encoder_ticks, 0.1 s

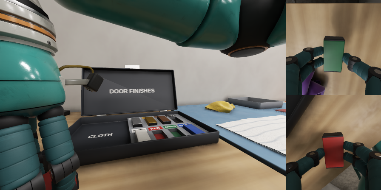R joints 110 10 -70 105 -93 96 53, 269 143 75, 0 0 -100, -42 -91 0, 31, tips 0 -24 145, 12 24 146, -12 24 146. L joints 89 121 -95 82 -64 70 -8, 308 690 82, 1 1 -100, 95 30 1, 31, tips 0 24 145, 12 -24 146, -12 -24 146. Torso joints 419. Base. Camera 192 13 191, 98 14 -13, 14 -99 0
3299,2158,1252,3243,985,3137,2649,31,0,-24,145,12,24,146,-12,24,146,3061,3429,962,2976,1318,2846,1960,31,0,24,145,12,-24,146,-12,-24,146,419,0,0,2048

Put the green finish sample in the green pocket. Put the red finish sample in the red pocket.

3286,2244,1268,3248,1004,3144,2444,16,0,-13,142,12,14,143,-12,14,143,3089,3459,1015,3089,1270,2885,1989,16,0,13,142,12,-16,144,-12,-15,144,419,0,0,2048
